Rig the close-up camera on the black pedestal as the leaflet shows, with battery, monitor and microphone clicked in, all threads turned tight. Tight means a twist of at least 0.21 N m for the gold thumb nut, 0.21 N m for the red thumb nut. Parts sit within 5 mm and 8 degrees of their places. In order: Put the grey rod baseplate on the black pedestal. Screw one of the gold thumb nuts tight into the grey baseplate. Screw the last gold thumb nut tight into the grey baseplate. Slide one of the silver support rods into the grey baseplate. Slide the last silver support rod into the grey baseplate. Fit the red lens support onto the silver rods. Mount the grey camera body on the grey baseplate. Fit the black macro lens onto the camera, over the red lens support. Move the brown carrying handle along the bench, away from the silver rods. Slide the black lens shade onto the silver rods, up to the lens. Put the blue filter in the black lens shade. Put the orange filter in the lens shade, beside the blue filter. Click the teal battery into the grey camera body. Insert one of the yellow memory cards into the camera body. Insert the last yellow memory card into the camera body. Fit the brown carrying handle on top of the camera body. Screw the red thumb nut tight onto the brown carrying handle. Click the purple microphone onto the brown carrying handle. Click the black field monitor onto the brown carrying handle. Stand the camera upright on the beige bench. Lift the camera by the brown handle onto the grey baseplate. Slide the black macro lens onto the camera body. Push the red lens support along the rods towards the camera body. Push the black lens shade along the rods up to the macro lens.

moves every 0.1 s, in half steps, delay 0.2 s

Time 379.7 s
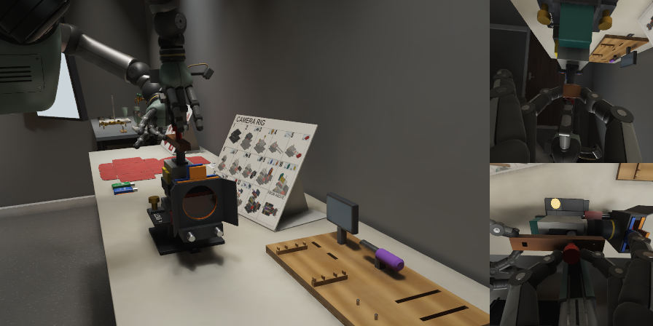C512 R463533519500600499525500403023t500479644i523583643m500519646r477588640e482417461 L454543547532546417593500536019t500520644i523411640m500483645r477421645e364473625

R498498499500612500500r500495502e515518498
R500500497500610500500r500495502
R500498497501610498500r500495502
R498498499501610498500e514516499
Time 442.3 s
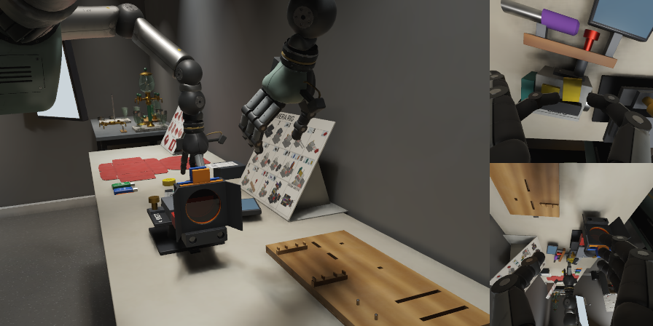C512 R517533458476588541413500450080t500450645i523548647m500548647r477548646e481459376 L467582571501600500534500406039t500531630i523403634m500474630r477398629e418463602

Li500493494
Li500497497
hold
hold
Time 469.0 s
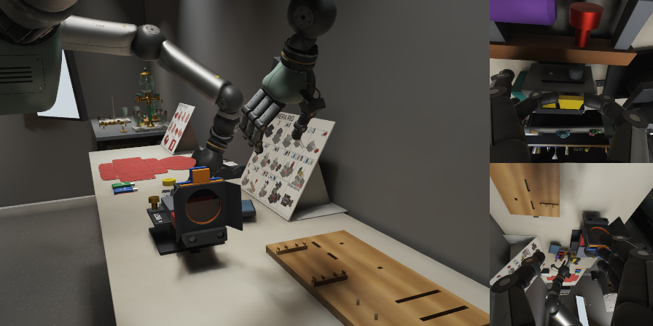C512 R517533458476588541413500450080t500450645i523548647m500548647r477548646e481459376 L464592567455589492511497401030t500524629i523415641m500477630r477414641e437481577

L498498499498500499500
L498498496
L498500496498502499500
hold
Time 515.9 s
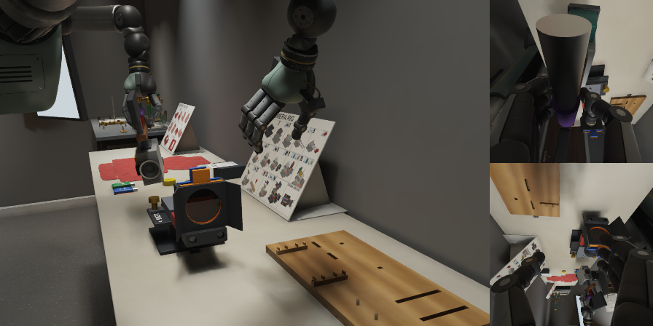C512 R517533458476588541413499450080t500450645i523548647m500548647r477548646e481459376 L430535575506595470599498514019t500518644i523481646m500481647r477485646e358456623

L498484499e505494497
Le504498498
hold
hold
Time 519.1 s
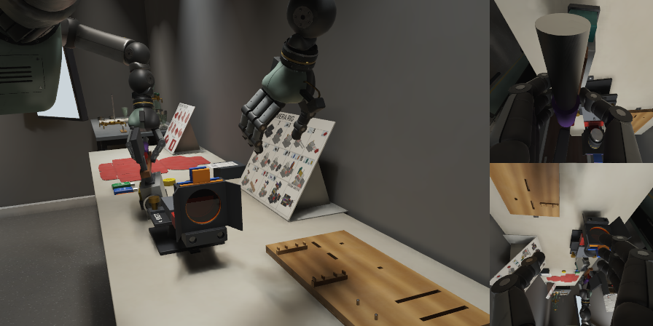C512 R517533459476588541413500450080t500450645i523548647m500548647r477548646e481459376 L430564575505595468599500514019t500518644i523481646m500481647r477485646e364468624

L505498512492500503500
L505498512492500503500
L505498512490498505500
L505500512490498505500
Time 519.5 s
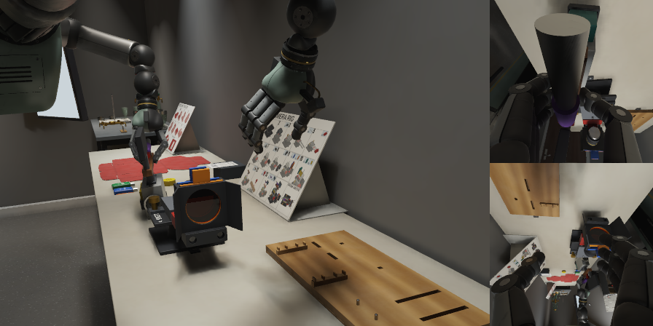C512 R517533459476588541413499450080t500450645i523548647m500548647r477548646e481459376 L432565578502593463599503513019t500518644i523481646m500481647r477485646e365468624

L504500511492500503500e515496498
L504498511493500502500
L505498510495500503500
L502498507495500503500
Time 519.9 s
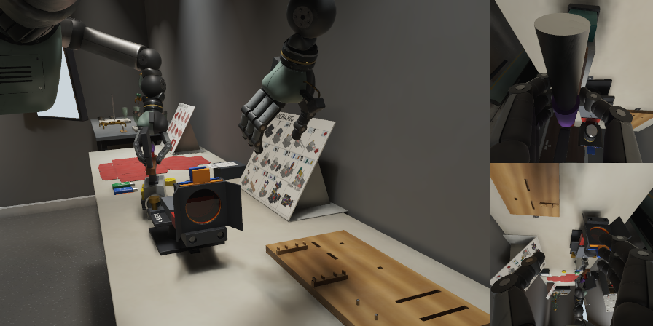C512 R517533459476588541413499450080t500450645i523548647m500548647r477548646e481459376 L433566581499590457599508514019t500518643i523481646m500481647r477485646e368468624

L500498506
L499496504499500502500
hold
L497496500
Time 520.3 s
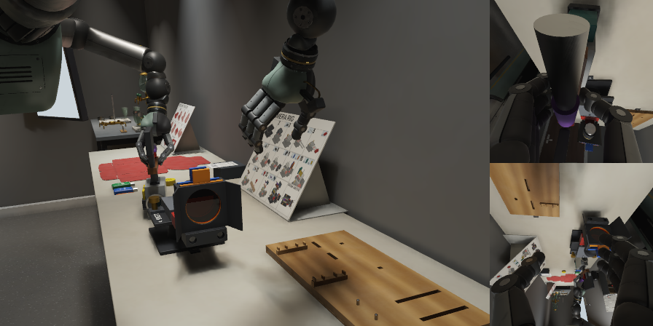C512 R517533458476588541413500450080t500450645i523548647m500548647r477548646e481459376 L434567582497588453599511513019t500518643i523481646m500481647r477485646e370469624

L497496500
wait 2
L496504499t500480491i500513496m500513496r500510496
L496506499t500499500i500501500m500501500r500501500
L496506499t500501500i500499500m500499500r500499500
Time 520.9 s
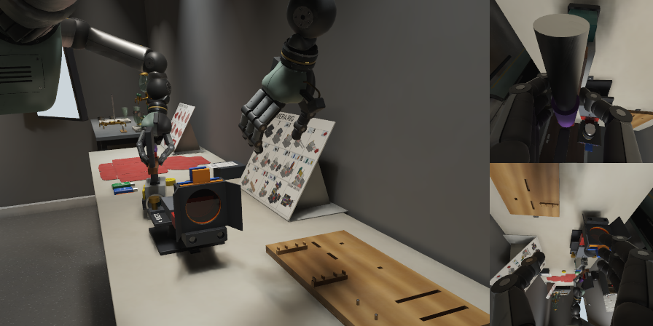C512 R517533458476588541413500450080t500450645i523548647m500548647r477548646e481459376 L434567582496588453599511513019t500518643i523481646m500481647r477485646e370469624

hold
Lt500500499i500499500m500499500r500498501
Lt500500499r500497501
L496504499500500500500t500504500i500495500m500495500r500493501
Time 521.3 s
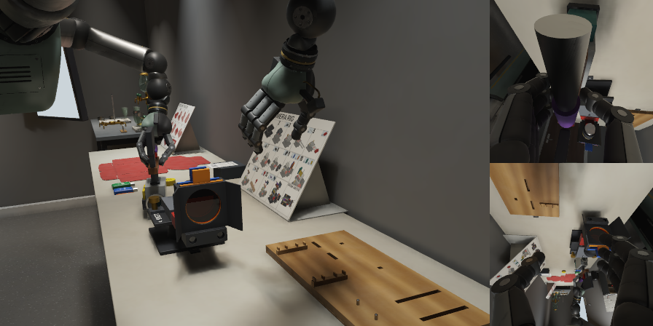C512 R517533458476588541413500450080t500450645i523548647m500548647r477548646e481459376 L434567582497588453599511513024t500520644i523479647m500479647r477484645e371469624

Lt500510500i500491499m500491499r500485501
Lt500512501i500491499r500481501
Lt500508501i500494500m500495500r500488501
Lr500496500
Lr500501500
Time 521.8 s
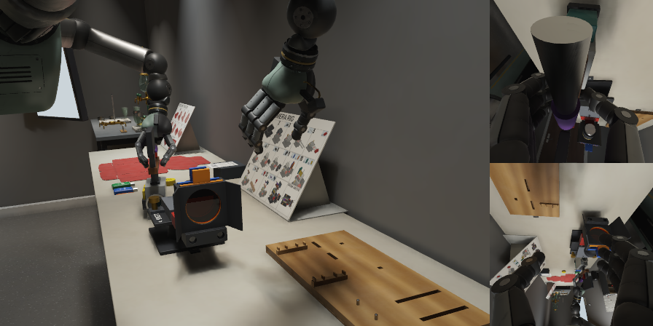C512 R517533458476588541413500450080t500450645i523548647m500548647r477548646e481459376 L434568582497588453599511513042t500530644i523471646m500471646r477468646e371469624

Lr500502500
L497500497501498498500
L497500497505498497500
L497500495511498494500
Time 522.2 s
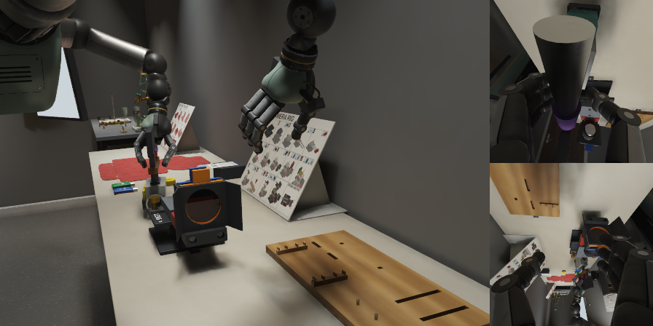C512 R517533458476588541413500450080t500450645i523548647m500548647r477548646e481459376 L434568582497588453598510514043t500531645i523470647m500470647r477469646e370469624

L498498490514498491500
L496498489514496491500
L496498489514496491500
L498500490511498494500
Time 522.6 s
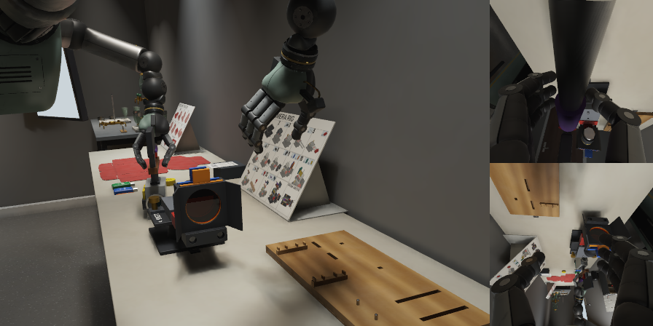C512 R517533458476588541413500450080t500450645i523548647m500548647r477548646e481459376 L434568580504593463599503517043t500531645i523470647m500470647r477470646e367469624

L500498494507498495500
hold
hold
hold
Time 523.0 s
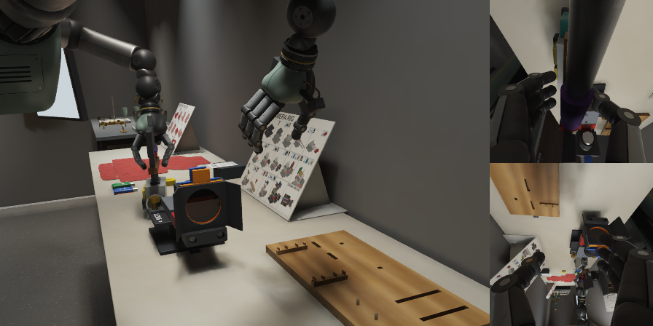C512 R517533458476588541413500450080t500450645i523548647m500548647r477548646e481459376 L434568579507594467598499518043t500531645i523470647m500470647r477470646e365469624

Lt500499500i500502500m500502500r500501500
L496500499t500495500i500505500m500506500r500505500
Lt500492500i500509500m500509500r500508500
Lt500489500i500511500m500511500r500510500
Lt500489500i500512500m500512500r500511500
Lt500490500i500505500m500506500r500510500
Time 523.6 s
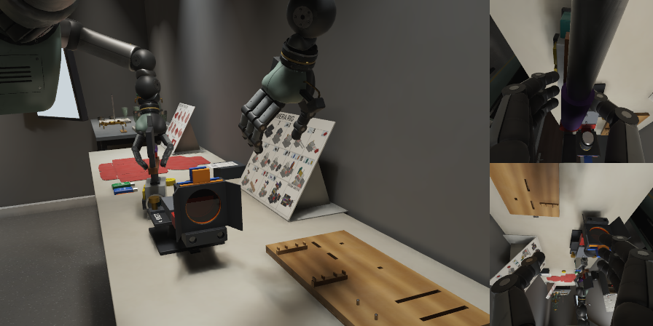C512 R517533458476588541413500450080t500450645i523548647m500548647r477548646e481459376 L434568579507594467598499518029t500525645i523477647m500478647r477476646e365469624

Lt500501500i500505500m500501500r500504500
L498498499501502498500t500492497i500505498m500506498r500503499
L498500499t500475488i500514495m500515494r500512495
L500500500500500500500t500461476i500521490m500523490r500520491
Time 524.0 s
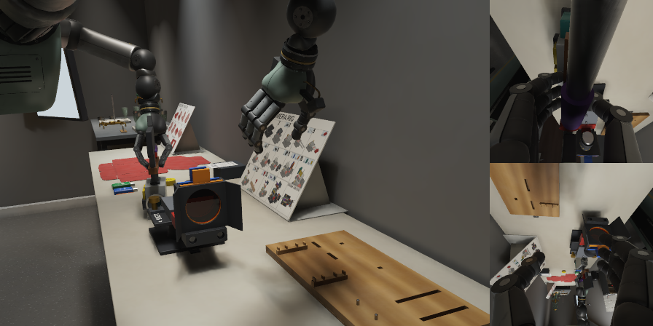C512 R517533458476588541413500450080t500450645i523548647m500548647r477548646e481459376 L434568579507594467598499518023t500522645i523482647m500482647r477482647e365469624

Lt500459473i500524489m500525489r500522490
hold
hold
Lt500460475m500525489
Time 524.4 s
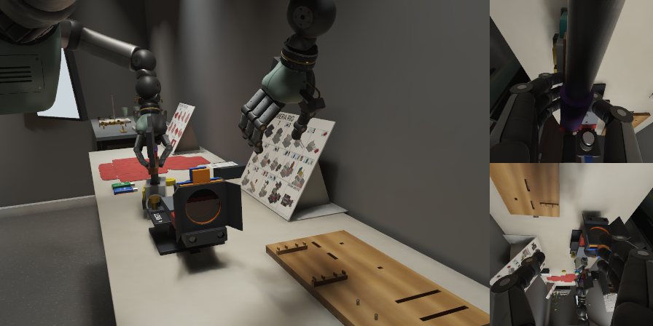C512 R517533458476588541413500450080t500450645i523548647m500548647r477548646e481459376 L434568579507594467598499517019t500519644i523483646m500483647r477482646e366469624

hold
L499496502
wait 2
L497492503
L497490503
L497484500
L498476499
L498472499
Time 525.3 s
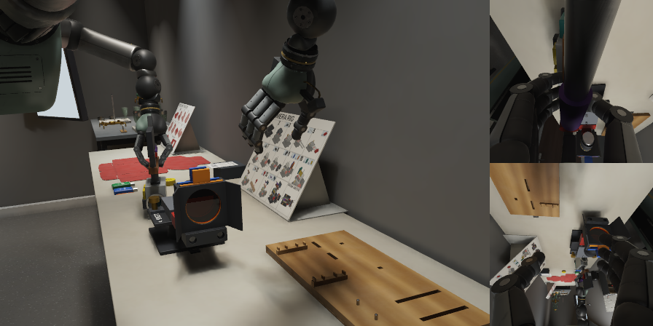C512 R517533459476588541413499450080t500450645i523548647m500548647r477548646e481459376 L434568580506594467598500518019t500519644i523483647m500483647r477482646e365469624

L498474499
L497470500
L497474500
hold
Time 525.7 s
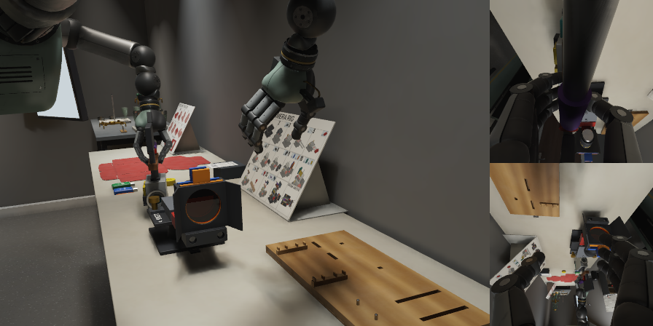C512 R517533459476588541413500450080t500450645i523548647m500548647r477548646e481459376 L434564579507594467598499518019t500519644i523483647m500483647r477482646e364468624

hold
hold
hold
hold
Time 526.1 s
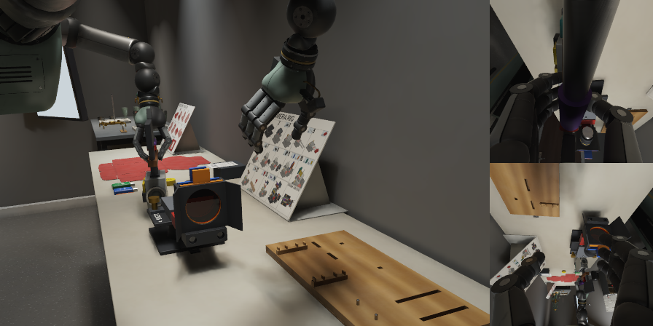C512 R517533459476588541413499450080t500450645i523548647m500548647r477548646e481459376 L434563580507594467598499518019t500519644i523483647m500483647r477482646e364467624

L497492497
hold
hold
L498490499
hold
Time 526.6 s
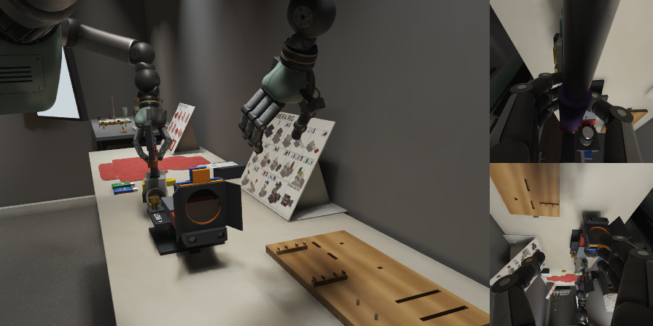C512 R517533459476588541413499450080t500450645i523548647m500548647r477548646e481459376 L434563579507594467598499518019t500519644i523483647m500483647r477482646e364467624

hold
hold
hold
L497486500
